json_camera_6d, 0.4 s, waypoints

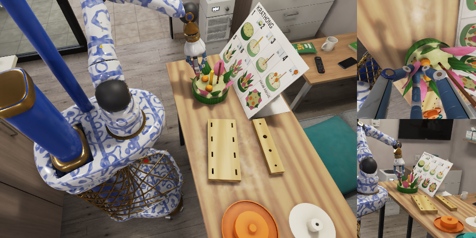R 89 -224 967, 21 64 74, 81 32 -50, 3, tips 0 -13 147, 6 3 146, -7 3 145. Base. Camera 795, -4 -54 -84
{"arm": {"position": [0.089, -0.224, 0.967], "rotation": [0.552, -0.702, 0.451, 0.808, 0.315, -0.497], "gripper": 0.003, "thumb": [0.000, -0.013, 0.147], "index": [0.006, 0.003, 0.146], "middle": [-0.007, 0.003, 0.145]}, "base": [0.000, 0.000, 0.000]}

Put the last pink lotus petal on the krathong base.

{"arm": {"position": [0.089, -0.219, 0.974], "rotation": [0.552, -0.702, 0.450, 0.808, 0.315, -0.498], "gripper": 0.000, "thumb": [0.001, 0.001, 0.140], "index": [0.000, -0.007, 0.140], "middle": [-0.001, -0.006, 0.140]}, "base": [0.000, 0.000, 0.000]}
